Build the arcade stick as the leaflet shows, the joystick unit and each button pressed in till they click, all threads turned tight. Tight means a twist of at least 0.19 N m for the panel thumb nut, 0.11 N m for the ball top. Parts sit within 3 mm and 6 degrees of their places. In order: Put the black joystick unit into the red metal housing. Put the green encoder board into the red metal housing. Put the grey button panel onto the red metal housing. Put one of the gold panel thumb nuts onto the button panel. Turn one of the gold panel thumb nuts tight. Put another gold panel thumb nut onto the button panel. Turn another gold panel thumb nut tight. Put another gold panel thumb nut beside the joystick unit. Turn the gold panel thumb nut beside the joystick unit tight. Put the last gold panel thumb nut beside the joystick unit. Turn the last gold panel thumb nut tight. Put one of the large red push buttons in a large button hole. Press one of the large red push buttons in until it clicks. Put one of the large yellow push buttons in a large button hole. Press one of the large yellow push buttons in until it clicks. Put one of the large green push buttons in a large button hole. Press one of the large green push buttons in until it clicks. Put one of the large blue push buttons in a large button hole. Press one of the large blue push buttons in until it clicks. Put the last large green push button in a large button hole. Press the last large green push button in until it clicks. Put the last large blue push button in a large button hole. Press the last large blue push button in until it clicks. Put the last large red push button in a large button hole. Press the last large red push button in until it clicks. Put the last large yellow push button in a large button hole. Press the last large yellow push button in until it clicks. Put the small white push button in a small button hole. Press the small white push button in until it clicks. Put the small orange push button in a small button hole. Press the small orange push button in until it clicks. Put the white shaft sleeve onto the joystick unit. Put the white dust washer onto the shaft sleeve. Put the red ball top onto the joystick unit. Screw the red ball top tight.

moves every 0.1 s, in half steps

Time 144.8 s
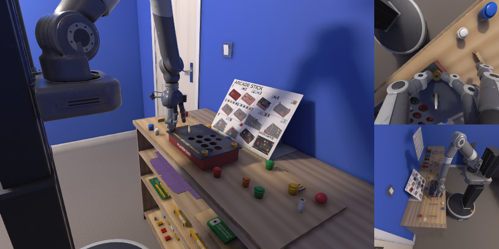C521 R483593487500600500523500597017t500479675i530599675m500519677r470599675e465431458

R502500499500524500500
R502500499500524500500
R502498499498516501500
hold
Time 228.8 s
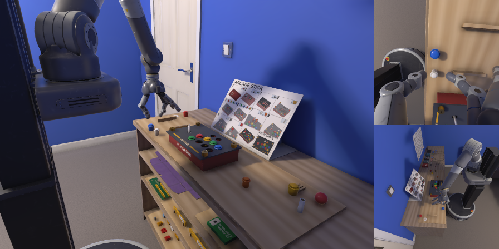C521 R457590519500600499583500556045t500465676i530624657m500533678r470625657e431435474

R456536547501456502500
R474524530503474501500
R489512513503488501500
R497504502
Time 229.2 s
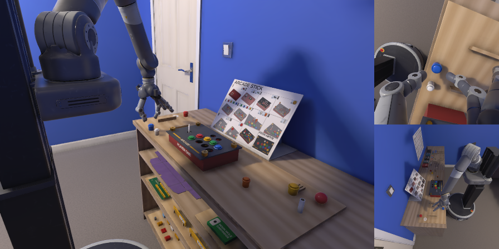C521 R451594525500600500571500571045t500465676i530624657m500533678r470625657e431440479

hold
hold
R502506499
R502514499
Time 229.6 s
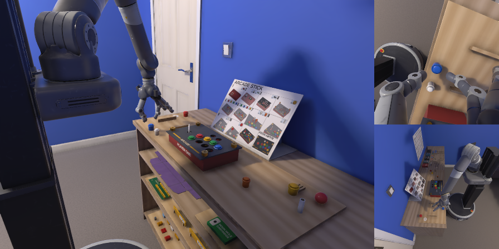C521 R451595525500600500571500570045t500465676i530624657m500533678r470625657e431441479

R502528499
R503536501
R503538501
R500532500t500504500m500496500
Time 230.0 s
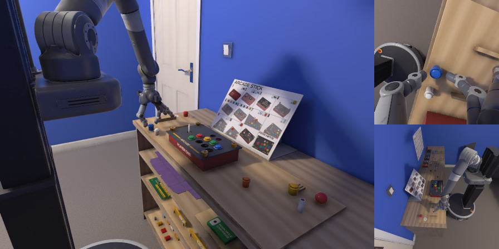C521 R452603525500600500571500570045t500465676i530624657m500533678r470625657e433446482

R499522498t500505500
R500510500500498500500m500495500
R500504500t500505500m500496500
R500500500502500499500t500504500m500496500
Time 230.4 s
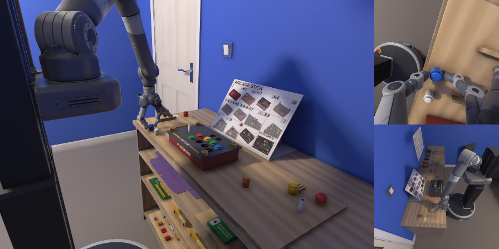C521 R452605525500600500571500571034t500470676i530624657m500527678r470625657e433448484

R500500500502502499500t500504500m500496500
Rt500504500m500496500
Rt500501499m500497499
Rt500504498i500496504m500492497r500496504
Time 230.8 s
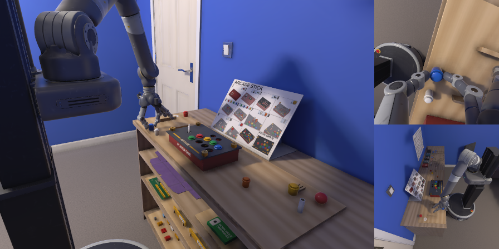C521 R452605525500600500571500570031t500472676i530624657m500526678r470625657e433448484

R501498497t500508497i500493506m500487495r500493506
R502490496t500509498i500493506m500486496r500493506
R508478490500504500500t500509498i500492506m500487496r500492506
R524462474500510500500i500492506r500492506
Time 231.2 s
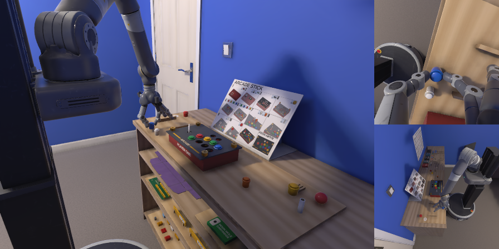C521 R453602523500600500573500569028t500473675i530616664m500525677r470616664e433446482

R540450457500516500500i500492506r500492506
R554442442498522501500i500492505r500492505
R562438432498526501500i500492505r500492505
R564436431500528500500i500492505r500493504
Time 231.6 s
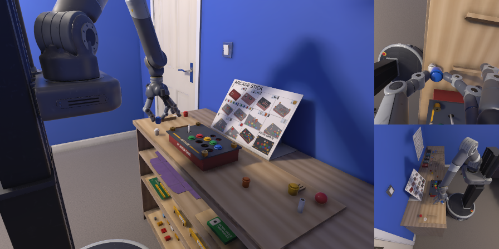C521 R465589510500600501584500555028t500473675i530606671m500525677r470606671e438434473

R565440430500528500500i500492505r500492504
R566448427498528501500
R568460426497528499500i500497501r500494503
R573478423497530499500r500494502
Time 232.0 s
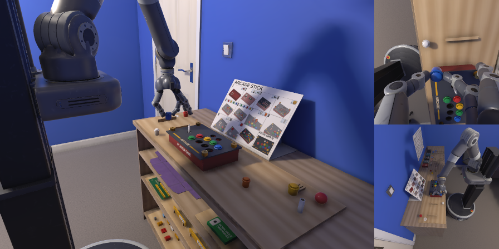C521 R480578494500600501594499535028t500473675i530599675m500525677r470598675e444424461

R575490420498532501500
R577498419498532501500i500497501
R576500417498532501500
R574506418499532498500i500496502
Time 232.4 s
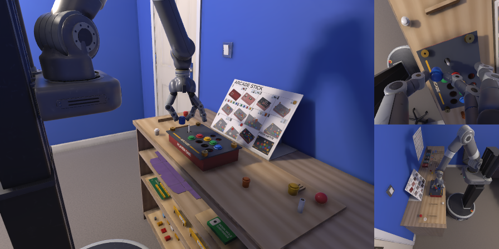C521 R497578476500600500599500511028t500473675i530596675m500525677r470594676e454422454

R574512421499532498500
R569526425500528500500
R561536435500524500500e559528493
R544534453499518498500
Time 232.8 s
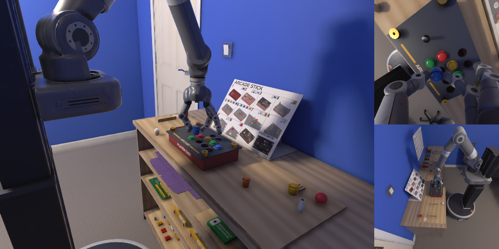C521 R511584460499600500600501490028t500473675i530594677m500525677r470594676e467426450

R526524473499512498500
R511512487
hold
hold
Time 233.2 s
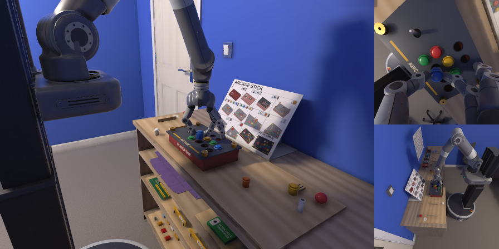C521 R513587458500600500599500487028t500473675i530594677m500525677r470594676e471429450

hold
hold
R502506499
R502512499
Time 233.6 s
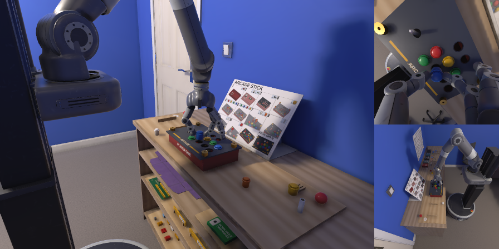C521 R513587458500600500599500487028t500473675i530594677m500525677r470594676e471429450

R500518500
R498522501
R497520499
R500512500
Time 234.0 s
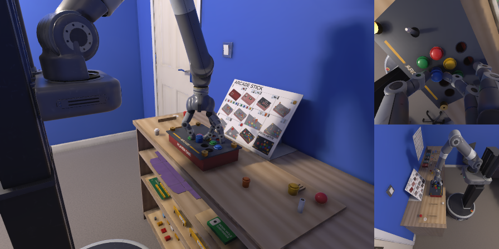C521 R513592458500600500599500487028t500473675i530594677m500525677r470594676e474432451

R502506499
hold
hold
hold
Rt500504499m500494499
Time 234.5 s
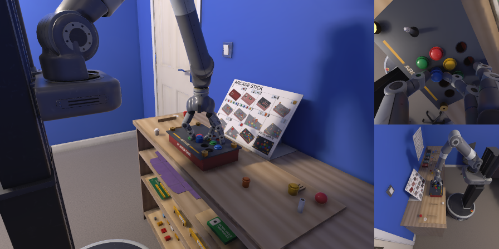C521 R513592458500600500599500487028t500473675i530594677m500525677r470594676e475432451

Rt500499500m500499500
Rt500498500m500501500
R500498500t500497500m500502500
Rt500497500m500503500
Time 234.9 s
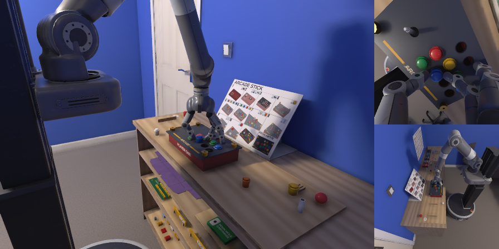C521 R514592458500600500599500487033t500470676i530594677m500527678r470594676e475432451

R500496500i500502499r500502499
R500492500i500513493m500502500r500512494
R500490500t500504500i500530480m500496500r500530481
R500492500
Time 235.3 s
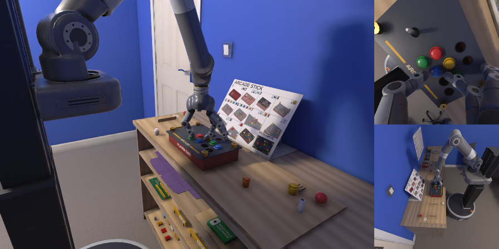C521 R513590458500600500599500487033t500470676i530614665m500527678r470614665e474431451

R500494500t500505500m500495500
R502496499t500505500m500495500
Rt500504500m500495500
R503500501t500504500m500495500
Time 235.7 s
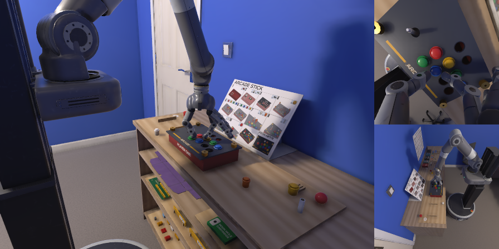C521 R514590458500600500599500487022t500475676i530624657m500521678r470624657e473431451

R503500501t500504500m500495500
R503500501t500504500m500495500
Rt500504500m500495500
R502502499t500504500m500495500
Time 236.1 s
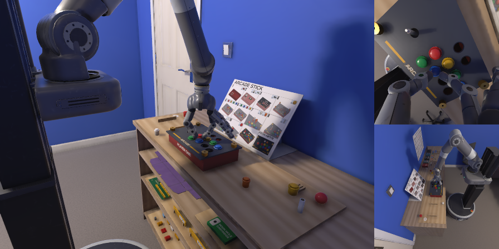C521 R514590458500600500599500487012t500480676i530624657m500515678r470624657e473431451

R502504499t500504500m500497500
R500506500t500504500
R500510500t500501500m500497499
R500512500t500504498i500497503m500491496r500498503
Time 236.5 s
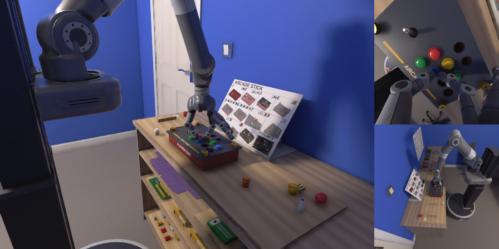C521 R514591458500600500599500487005t500483675i530624657m500512678r470624657e474432451

R500514500t500501500i500501500m500498500r500501500
R500514500500498500500t500504499i500497503m500494498r500497503
R498514501t500507498i500493506m500489496r500493506
Rt500510497m500484493
